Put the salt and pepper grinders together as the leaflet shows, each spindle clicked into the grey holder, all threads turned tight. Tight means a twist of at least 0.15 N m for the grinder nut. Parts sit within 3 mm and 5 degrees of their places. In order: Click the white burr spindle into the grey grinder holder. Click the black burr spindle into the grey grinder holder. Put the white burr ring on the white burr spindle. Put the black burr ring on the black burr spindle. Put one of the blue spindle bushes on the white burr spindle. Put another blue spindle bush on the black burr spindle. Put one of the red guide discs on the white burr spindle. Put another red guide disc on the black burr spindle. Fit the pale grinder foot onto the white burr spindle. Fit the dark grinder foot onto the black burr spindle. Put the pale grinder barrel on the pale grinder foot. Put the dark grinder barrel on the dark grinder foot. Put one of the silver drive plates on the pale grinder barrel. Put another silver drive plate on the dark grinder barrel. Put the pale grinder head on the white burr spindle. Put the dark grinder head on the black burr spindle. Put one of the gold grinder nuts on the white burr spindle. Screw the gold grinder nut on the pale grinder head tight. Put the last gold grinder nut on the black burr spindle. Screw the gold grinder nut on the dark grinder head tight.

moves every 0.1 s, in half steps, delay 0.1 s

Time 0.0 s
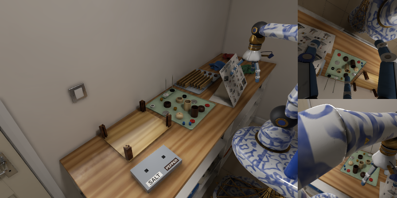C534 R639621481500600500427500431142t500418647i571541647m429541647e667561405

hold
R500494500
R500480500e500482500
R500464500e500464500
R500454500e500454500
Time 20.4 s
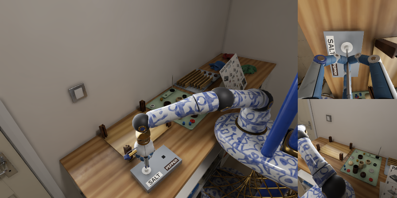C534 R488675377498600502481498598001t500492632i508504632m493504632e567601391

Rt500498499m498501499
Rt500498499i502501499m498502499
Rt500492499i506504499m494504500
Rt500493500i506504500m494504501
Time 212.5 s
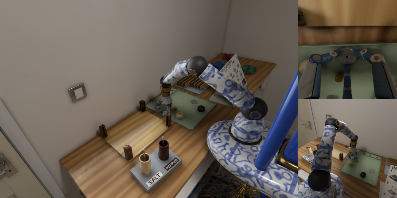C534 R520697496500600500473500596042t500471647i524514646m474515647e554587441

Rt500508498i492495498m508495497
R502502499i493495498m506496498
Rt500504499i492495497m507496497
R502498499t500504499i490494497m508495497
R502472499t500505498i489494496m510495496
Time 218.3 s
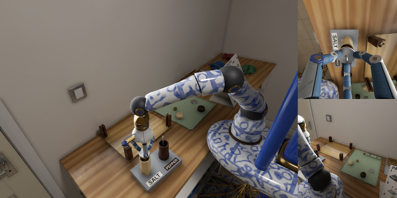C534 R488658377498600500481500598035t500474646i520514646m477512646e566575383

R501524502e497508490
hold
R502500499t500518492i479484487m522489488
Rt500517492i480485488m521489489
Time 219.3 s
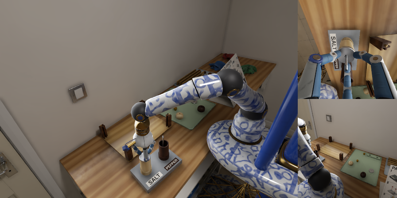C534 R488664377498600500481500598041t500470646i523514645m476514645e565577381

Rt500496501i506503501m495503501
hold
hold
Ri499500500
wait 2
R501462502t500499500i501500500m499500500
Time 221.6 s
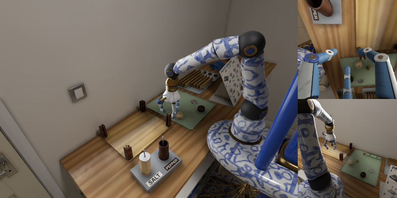C534 R526653442498600499480501598059t500462647i533519647m467518647e592553411

R559522596
R558524594
R558528594503500498500e478510521
R558530594e469514523
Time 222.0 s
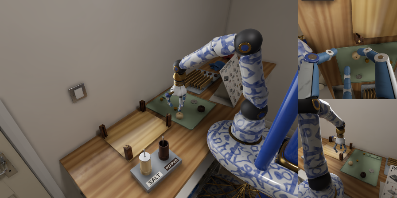C534 R537657460498600499480501598059t500462647i533519647m467518647e591553415

R558532594
R558534594
R558534594
R556536593
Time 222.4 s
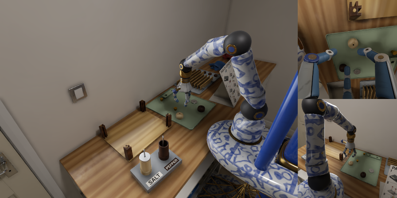C534 R550665482499600500480500598059t500462647i533519647m467518647e583558425

R557538590500500497500
R557540590
R555542591
R554546589e479542576
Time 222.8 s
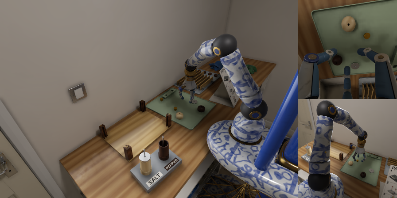C534 R562673501500600499480501598059t500462647i533519647m467518647e577565440

R554550587e483546578
R553552585e492550580
R551554582e500552580
R543550568
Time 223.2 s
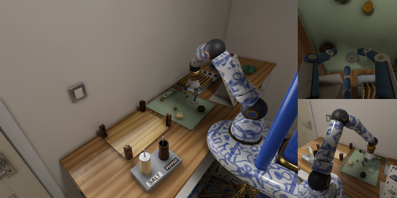C534 R572682517500600500480501598059t500462647i533519647m467518647e575572452

R533540551
R516522528
R504508509
R500500500500500500500
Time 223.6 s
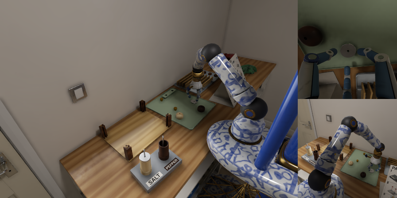C534 R579690529500600500480500598059t500462647i533519647m467518647e576580464

hold
hold
hold
hold
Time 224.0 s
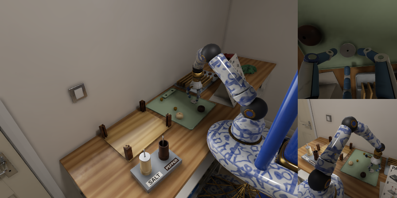C534 R579690529500600500480500598059t500462647i533519647m467518647e576580464

R497518500
R496536498
R497540500
R500530500
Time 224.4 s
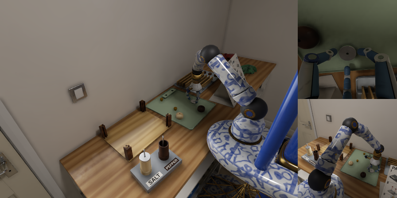C534 R578696529500600500480500598059t500462647i533519647m467518647e575583466

R500516500
hold
hold
R500500500
hold
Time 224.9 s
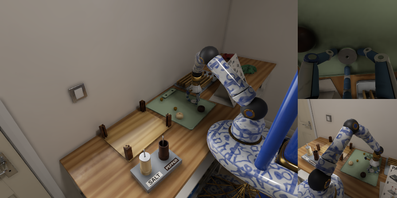C534 R578698529500600500480500598059t500462647i533519647m467518647e575584467

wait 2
R499498498t500506500i495498500m504498500
R498496497
Rt500506500i495498500m504498500
Rt500506500i496497500m504498500
Rt500506500i496497500m504498500
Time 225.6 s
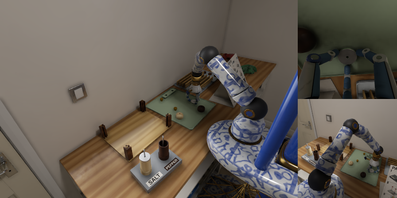C534 R578698528500600500480500598049t500468647i528517647m471516647e575584466

Rt500506500i496497500m504498500
Rt500502500i499499500m501500500
Rt500506497i492495497m507495497
Rt500506497
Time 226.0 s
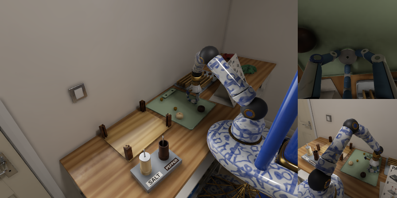C534 R578698528500600500480500598044t500472647i526516647m473516647e575584466

Rt500508497i491494496m508495497
Ri493496498
Ri494496498m507497498
Rt500504499i492495498m508496498
R499500498t500505499i491495497m509495497
R493480488t500506498i490494496m510495496
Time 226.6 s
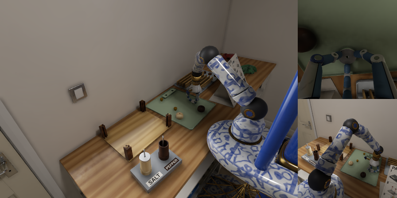C534 R578697528500600500481500598036t500477645i523513646m476513646e575584466

R484458472t500507498i489494496m511494496
R471448444t500508497i488493495m512494495
R458452419t500509497i487492495m513493495
R451456407t500510496i486492494m514492494
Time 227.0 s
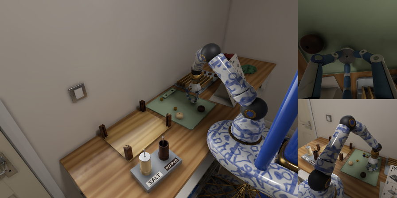C534 R573690520500600500480500598035t500476646i522513646m476513646e574575455

R450458403t500511495i485491493m515491493e496452414
R451458404t500513494i485491492m515490493e501456414
R448456404t500514494i484490492m516489492e510458416
R448456404i483490491m517489492
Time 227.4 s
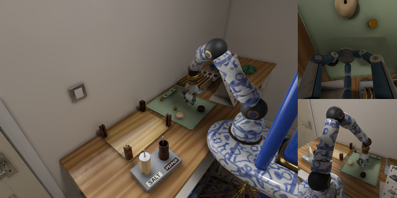C534 R564682502500600500480500598035t500476646i522513646m478514646e574567442

R450458405t500515493i481489490m518488491
R450458405
R448458404498502501500t500517492i479488488m519486489
R448458404t500518492m520486489
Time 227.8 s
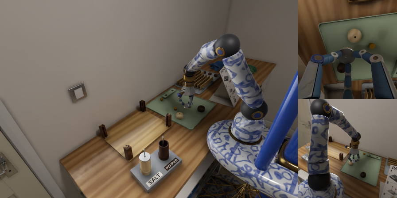C534 R553672480500600500481500598035t500475646i522512646m479515646e582558422

R450456405t500519491i478487487m521485488
R451456404i477487486m522485487
R451458404t500521490i476486485m523484486
R448458404i475486485
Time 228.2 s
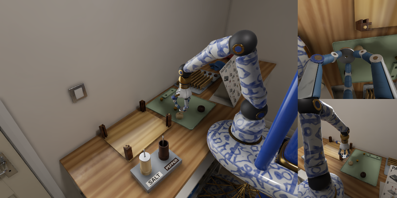C534 R544664462500600500481500598035t500475646i522512646m479515646e589554415

R448458404t500522489i474485484m524482485
R450460403498500501500t500523488i473485483m525482484
R450460403t500524488i472484482m526481483
R450462403
